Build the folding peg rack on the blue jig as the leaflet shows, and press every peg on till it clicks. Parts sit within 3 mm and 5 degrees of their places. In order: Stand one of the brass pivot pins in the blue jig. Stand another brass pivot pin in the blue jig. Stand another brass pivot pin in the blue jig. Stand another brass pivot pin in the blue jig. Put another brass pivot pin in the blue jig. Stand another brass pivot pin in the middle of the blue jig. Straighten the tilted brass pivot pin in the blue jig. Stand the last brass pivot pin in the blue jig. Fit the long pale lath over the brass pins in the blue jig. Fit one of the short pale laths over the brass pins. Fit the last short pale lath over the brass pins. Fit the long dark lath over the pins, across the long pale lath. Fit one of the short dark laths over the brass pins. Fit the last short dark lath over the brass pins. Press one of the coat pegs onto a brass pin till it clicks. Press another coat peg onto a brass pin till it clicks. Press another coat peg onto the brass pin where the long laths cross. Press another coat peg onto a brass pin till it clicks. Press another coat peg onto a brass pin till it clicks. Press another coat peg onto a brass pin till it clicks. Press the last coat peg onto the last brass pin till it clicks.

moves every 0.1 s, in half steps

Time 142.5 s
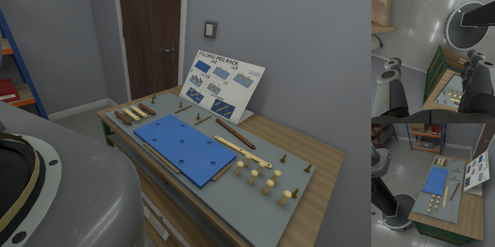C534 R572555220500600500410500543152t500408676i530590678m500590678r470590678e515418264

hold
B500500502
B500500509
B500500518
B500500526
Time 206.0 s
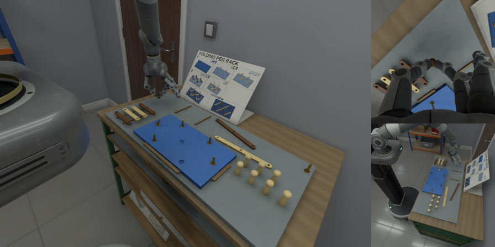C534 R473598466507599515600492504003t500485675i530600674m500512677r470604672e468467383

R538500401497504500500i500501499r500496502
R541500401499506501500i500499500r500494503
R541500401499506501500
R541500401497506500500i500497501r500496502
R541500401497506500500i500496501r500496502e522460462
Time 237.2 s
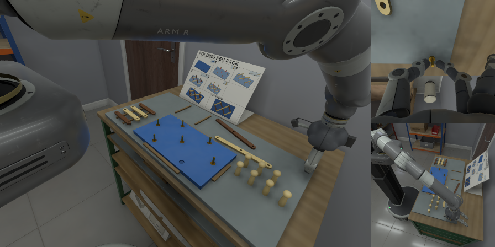C534 R617609360510599500571493570013t500480676i530624657m500516678r470624657e532498317

Rt500505500m500494500
Rt500505500m500494500
Rt500505500m500494500
Rt500502499i500499501m500495498r500500501
Rt500505497i500494505m500490495r500497503
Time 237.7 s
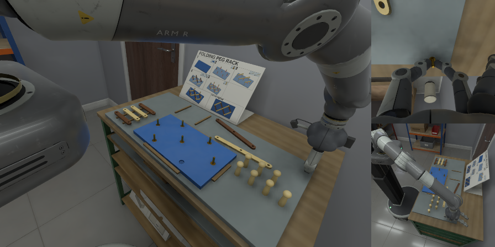C534 R617609360510599500571492570004t500484677i530624657m500512679r470625656e532498317

Rt500508496i500493506m500486493r500493506
Ri500492506r500490508
R500496500t500509497i500492506m500487494r500492506
R500488500i500492506r500495503
R499476499i500492505r500498501
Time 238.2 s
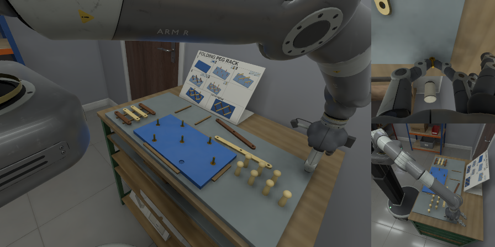C534 R617609360510599500571492570003t500484676i530614665m500510678r470609669e532497317

R496458498i500492505
R492442500i500492505r500503498
R476436501i500492505e495428474
R453438500500500500500i500492504e491412467
R428452502i500493503e483404467
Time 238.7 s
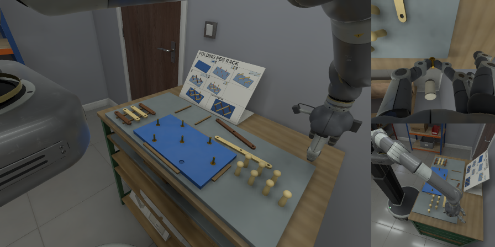C534 R612594360511599501571492570003t500485676i530601674m500511678r470604673e531479311

R408470501i500495502
R400486501
R398496503
R397500501
R397500501
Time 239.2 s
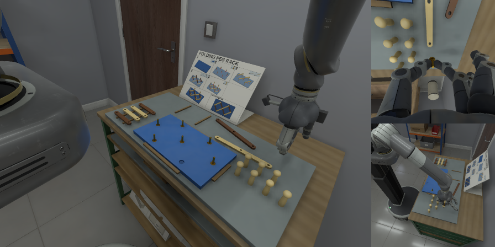C534 R587589361512599501571491570003t500485676i530596675m500511678r470604673e524457307

R397500501e475452499
R397500501i500498501
R397500501
R398500502
R397500504
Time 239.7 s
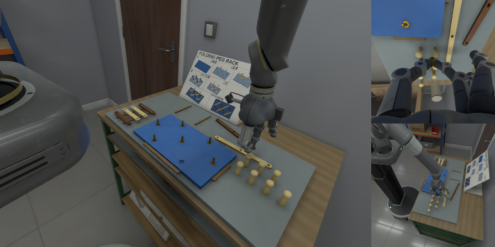C534 R558589361511599501571491570003t500485676i530595676m500511678r470604673e515442310

R397500504
R398500502e467468529
R398500503
R397502501
R398502502
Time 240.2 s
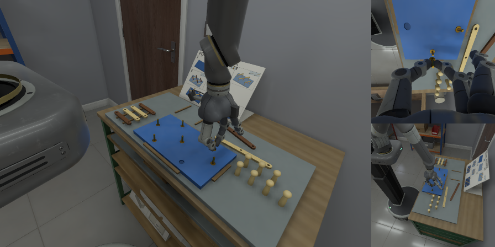C534 R529589362511599501571491570003t500485676i530594676m500511678r470604673e503432321

R402510501
R411520501
R431530502e471508563
R452538501e481520559
R475536499e487522551
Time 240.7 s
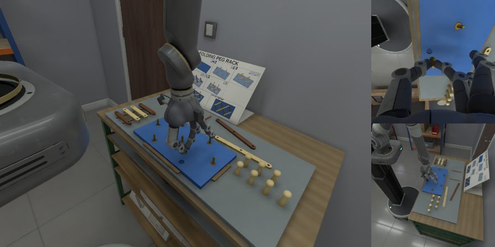C534 R505596362511599501570492571003t500485676i530594676m500511678r470604673e492431338

R492526500e495518535
R497514500e499510517
Re500502506
hold
hold
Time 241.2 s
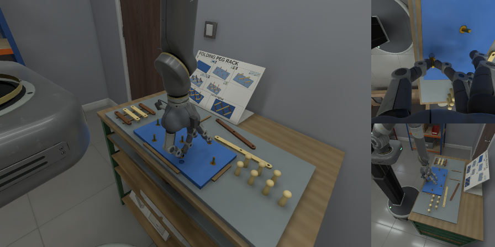C534 R504600363511599501571492570003t500485676i530594676m500511678r470604673e492434343

hold
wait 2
R501506499
R501514499
R501522499e511518512
R501522499
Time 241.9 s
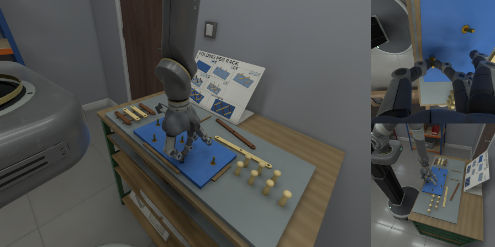C534 R504603362511599500571492570003t500485676i530594676m500511678r470604673e493437345

R500518500
R500514500
R500512500
R500510500t500507497m500490496r500503498
R500504500t500502499m500497499r500501499
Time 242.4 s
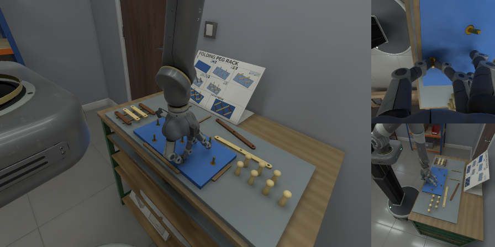C534 R504607362511599500571492570003t500485676i530594676m500511678r470604673e498441344

Rt500499500m500501500r500501500
Rt500498500m500502500
Rt500497500m500503500r500502499
Rt500496500m500504500
Rt500492500i500514493m500509500r500510493
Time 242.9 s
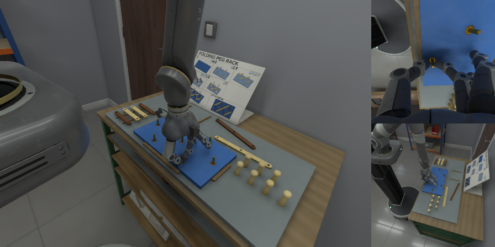C534 R504607362511599501571492570012t500481676i530595676m500515679r470605672e498441344

Rt500495500i500520489m500507499r500514490
Ri500522486r500511492
Ri500516489r500509492
Ri500511491r500508493
Ri500506495r500507494
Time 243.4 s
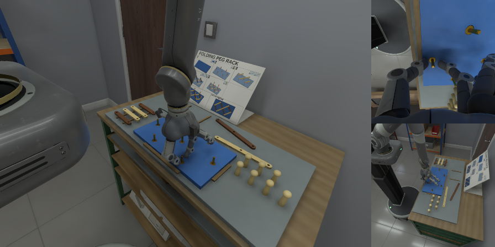C534 R504607362511599501571492570021t500477676i530622660m500521678r470621660e498441344

Ri500502498
Rr500502498
Ri500505496
hold
Ri500503497
hold
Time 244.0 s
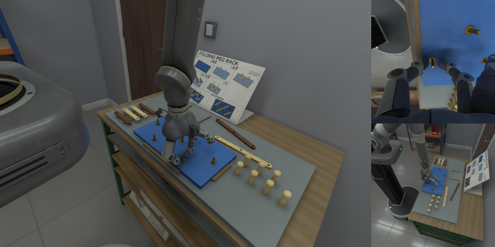C534 R504607362511599501571492570022t500477676i530625657m500521678r470624657e498441344

R500492500
R500484500
R500482500
R500486500
R500492500
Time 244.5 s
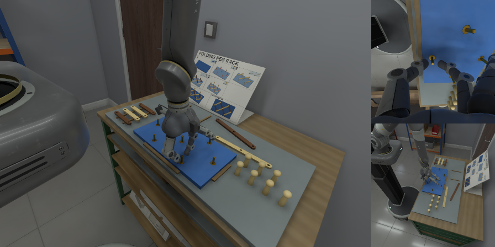C534 R504603362511599501571492570022t500477676i530625657m500521678r470625657e494437344

hold
hold
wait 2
Rt500496501m500504501
Rt500480506m500520505
Rt500460507m500543506
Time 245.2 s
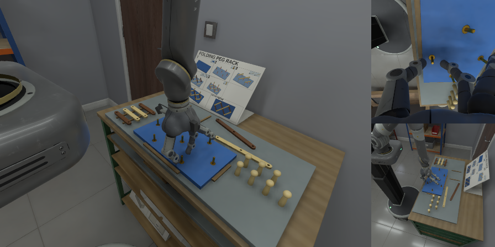C534 R504603362511599501571492570044t500466680i530625657m500534682r470625657e494437345

Rt500444501m500553501
Rt500451496m500548495
Rt500468494
Rt500481494
Rt500490496
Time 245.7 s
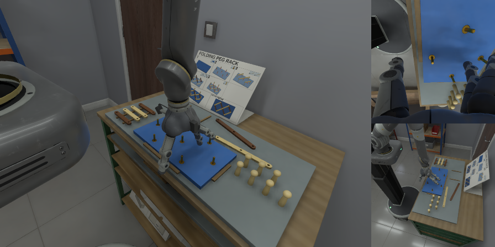C534 R504603362511599501571492570152t500410678i530625657m500589679r470625657e494437345

Rt500495497
R500496500t500507499m500493500
R501490501t500511499m500489499e481490509
R504484502t500511499m500490499e479486506
R508482503t500509499m500490499e485484495
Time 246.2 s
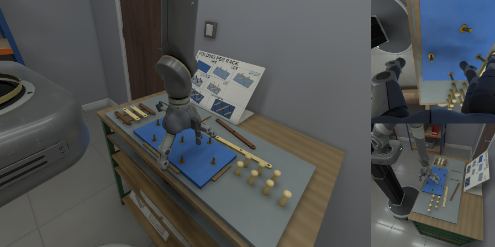C534 R505600363511599500571492570135t500419676i530625657m500578678r470625657e491435345

R518480505t500508500m500489500
R528480509501500499500t500507500m500488500
R539482513501498499500t500507500m500488500
R546486517503498500500t500507500m500488500
R553492519t500507500m500488500
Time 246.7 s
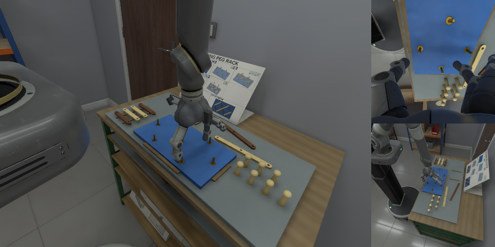C534 R515596366511599502570491571106t500430676i530625657m500559678r470625657e496433336

R560496520503498500500t500508500m500488500
R563498520504498499500t500509500m500495500
R562498522504498499500t500509500m500495500
R562498522504498499500t500509500m500496500
R563500520504498499500t500510500
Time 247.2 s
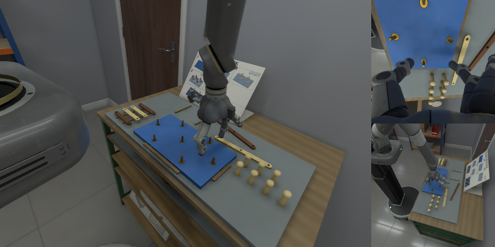C534 R530595371511599505569489572086t500440676i530625657m500550678r470625657e506438327

R564500519504500499500t500510500
R563500520506500500500t500499500i500499501m500496500r500499501
R562500522506498500500t500502499i500495505m500491499r500495504
R563500520504498499500t500500499i500500501m500499500r500501500
R562500522504498499500t500505500i500499501m500497500r500500501e528532480
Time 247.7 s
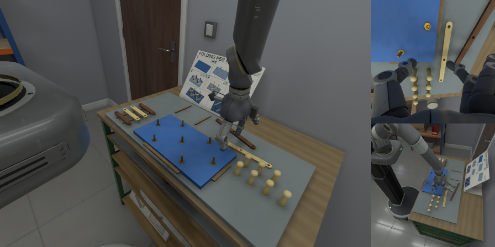C534 R550595378511599509568486572073t500447676i530623658m500544678r470623658e515446320

R560502523t500503500i500502498m500505500r500502498e529536481
R560504520504498499500m500504500
R556506519i500503497r500502498
R549508517t500501500r500503497
R542512515503500497500r500503497
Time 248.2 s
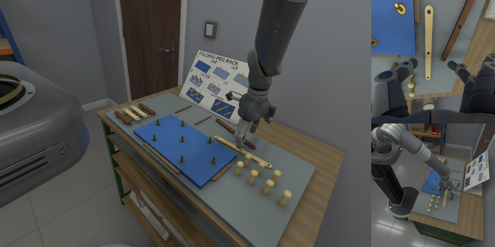C534 R564597383511599511567484573074t500449676i530622659m500547678r470621660e522457316

R532516511r500505496
R521516505501500499500r500503497
R513514505
R506512503r500505496
R501510501r500505496
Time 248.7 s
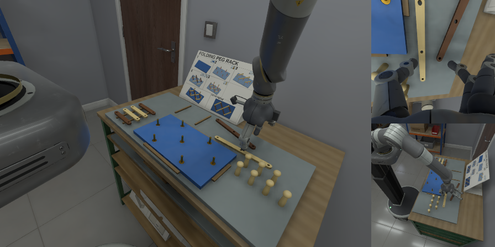C534 R569601385512599512567483572074t500450676i530622659m500547678r470621660e524462317

hold
R500500500
hold
hold
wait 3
R500508500
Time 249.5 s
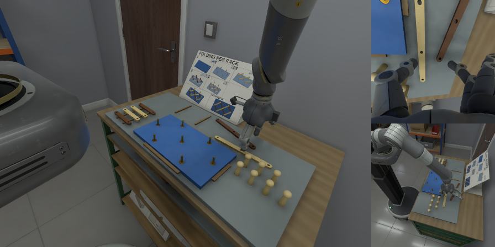C534 R570602385512598513567483572074t500450676i530622659m500547678r470624657e525463318

R500516500
R500524500501500501500
R500528497
R500526497
R501518501
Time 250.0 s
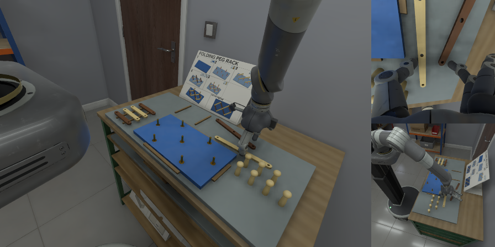C534 R570608385511598513567483572074t500450676i530622659m500547678r470624657e526467319

R504510504
R508502509
R514498515
R516500520
R514500517
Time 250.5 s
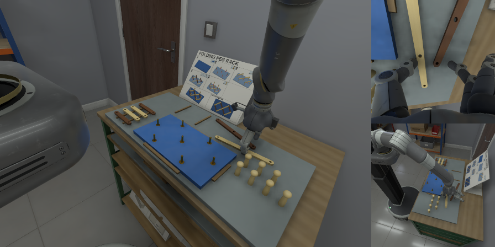C534 R573609388511599513567483572074t500450676i530622659m500547678r470624657e527471320

R511500512
R505492506
R500488500
R497486497
R497488497
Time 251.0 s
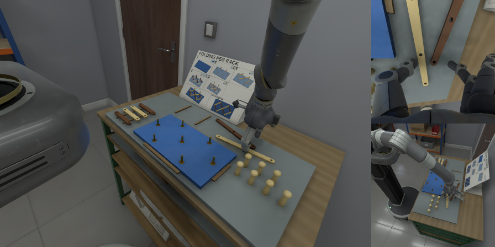C534 R573607389512598513567483572074t500450676i530622659m500547678r470624657e527470321

R500492500
R500498500
hold
hold
R500496500t500504496i500503498m500495494e502500493
R497492500499498501500t500509489m500487482
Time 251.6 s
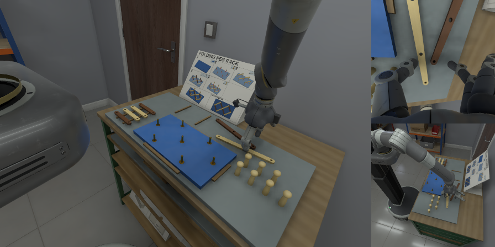C534 R573606389512598513567483572074t500450676i530622659m500547678r470624657e527469320

R496490498t500512484m500488484
R496492498499498501500t500512486m500490490
R492494497497496503500t500509491m500490497
R487496495496494504500m500490499
R482498495493494504500t500503499m500494500
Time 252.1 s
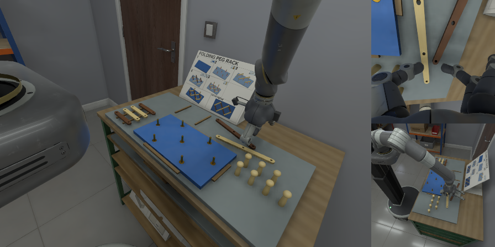C534 R572604388509599511565485575038t500467658i530624657m500528661r470624657e526468319

R480498494493494504500t500502501m500495500
R483502497494494505500t500505502m500496500
R486508497494494505500t500506501
R490512498494494505500t500505500
R493512498494496503500t500504500
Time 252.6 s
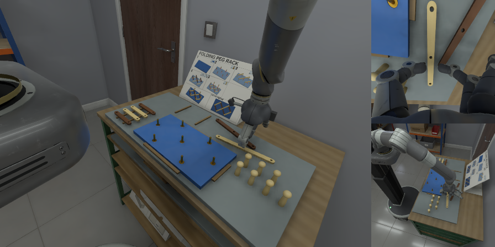C534 R567605387504600505560494579024t500473658i530625657m500521660r470624657e526470321

R496512498496498501500t500499500m500499500
R497510497499498501500t500501499i500498502m500496498r500499501
R499508499t500503500i500501500m500500499r500500499
R500508500499500501500t500502499i500499501m500498499r500499500
Rt500502500i500500499m500502501r500501499
